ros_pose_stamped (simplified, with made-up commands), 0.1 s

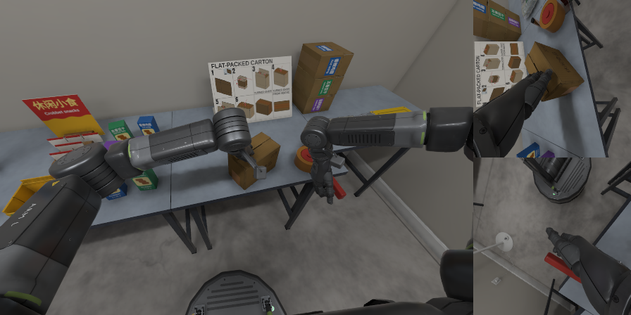R 365 -389 891, -18 -88 -45, -20 48 -86, 0, tips 65 96 80, 23 81 105, 5 84 111, -13 79 106, -31 68 91. L 444 -22 944, 14 46 -87, -63 72 28, 31, tips 55 -104 74, 26 -144 96, 5 -156 98, -18 -144 97, -40 -123 85. Base. Head -6 46. Camera 92 -10 1374, 66 -7 -75, -11 -99 0
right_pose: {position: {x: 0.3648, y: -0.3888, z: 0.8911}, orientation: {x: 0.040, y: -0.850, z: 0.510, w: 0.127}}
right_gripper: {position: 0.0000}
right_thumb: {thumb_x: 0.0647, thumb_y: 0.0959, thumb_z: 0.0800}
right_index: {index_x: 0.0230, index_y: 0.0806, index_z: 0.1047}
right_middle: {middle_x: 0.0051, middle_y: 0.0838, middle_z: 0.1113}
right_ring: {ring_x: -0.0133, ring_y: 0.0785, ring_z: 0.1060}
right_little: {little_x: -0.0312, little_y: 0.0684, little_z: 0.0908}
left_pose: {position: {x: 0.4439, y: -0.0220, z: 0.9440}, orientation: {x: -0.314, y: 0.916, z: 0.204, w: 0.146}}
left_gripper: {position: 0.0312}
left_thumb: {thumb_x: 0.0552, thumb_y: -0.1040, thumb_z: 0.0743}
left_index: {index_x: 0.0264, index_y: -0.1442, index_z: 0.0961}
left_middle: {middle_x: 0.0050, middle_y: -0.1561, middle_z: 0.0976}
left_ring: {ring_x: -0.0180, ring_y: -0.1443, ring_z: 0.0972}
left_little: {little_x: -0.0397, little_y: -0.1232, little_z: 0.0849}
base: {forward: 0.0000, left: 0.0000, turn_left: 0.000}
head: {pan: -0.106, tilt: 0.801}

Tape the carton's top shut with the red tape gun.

right_pose: {position: {x: 0.3733, y: -0.4009, z: 0.8418}, orientation: {x: 0.051, y: -0.849, z: 0.511, w: 0.121}}
right_thumb: {thumb_x: 0.0651, thumb_y: 0.0953, thumb_z: 0.0796}
right_index: {index_x: 0.0229, index_y: 0.0804, index_z: 0.1046}
right_middle: {middle_x: 0.0051, middle_y: 0.0836, middle_z: 0.1113}
right_ring: {ring_x: -0.0137, ring_y: 0.0782, ring_z: 0.1060}
right_little: {little_x: -0.0313, little_y: 0.0683, little_z: 0.0908}
left_pose: {position: {x: 0.4431, y: -0.0187, z: 0.9349}, orientation: {x: -0.308, y: 0.912, z: 0.235, w: 0.136}}
left_gripper: {position: 0.0158}
left_thumb: {thumb_x: 0.0559, thumb_y: -0.1043, thumb_z: 0.0739}
left_index: {index_x: 0.0304, index_y: -0.1341, index_z: 0.1051}
left_middle: {middle_x: 0.0060, middle_y: -0.1511, middle_z: 0.1046}
left_ring: {ring_x: -0.0181, ring_y: -0.1443, ring_z: 0.0972}
left_little: {little_x: -0.0403, little_y: -0.1231, little_z: 0.0852}
base: {forward: 0.0001, left: 0.0000, turn_left: 0.000}
